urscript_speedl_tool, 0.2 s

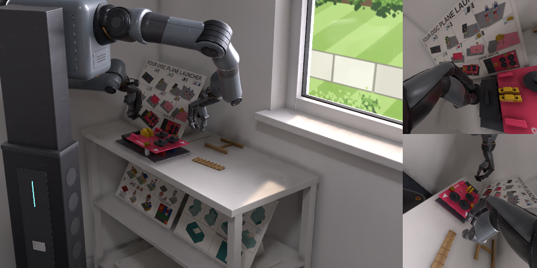R -9 710 2026, 0 100 0, -69 0 72, 21, tips 17 28 124, 25 66 125, 6 65 124, -13 40 66. L -271 720 2241, 0 100 0, -37 0 -93, 8, tips 17 -33 124, 25 -58 125, 6 -57 124, -13 -41 58. Base. Camera 849, 0 34 94, 100 0 0

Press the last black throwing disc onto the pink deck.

speedl(in_tool([0.000, 0.000, 0.000, 0.00, 0.00, 0.00]), a=5) # right
rq_move(199) # right
set_thumb([0.000, 0.000, 0.000]) # right
set_index([0.000, 0.000, 0.000]) # right
set_middle([0.000, 0.000, 0.000]) # right
set_ring([0.000, 0.000, 0.000]) # right
speedl(in_tool([0.218, 0.153, 0.003, 0.00, 0.01, 1.21]), a=5) # left
rq_move(255) # left
set_thumb([0.000, 0.000, 0.000]) # left
set_index([0.000, 0.000, 0.000]) # left
set_middle([0.000, 0.000, 0.000]) # left
set_ring([0.000, 0.000, 0.000]) # left
set_base([0.000, 0.000, 0.00])
